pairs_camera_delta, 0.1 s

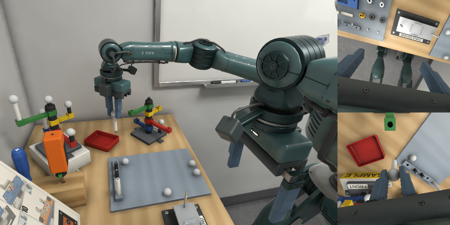R -183 2 782, -5 88 47, 89 25 -39, 22. L 141 120 389, -5 88 47, -29 -47 84, 110. Base. Camera 555, 5 -88 -47

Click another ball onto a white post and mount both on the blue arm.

R: position x=-3 y=-25 z=+50 rotation rx=+0.0 ry=+4.9 rz=+2.5 grip=-22 | L: position x=+0 y=+0 z=+0 | base forward=+0 left=+0 turn_left=+0.0
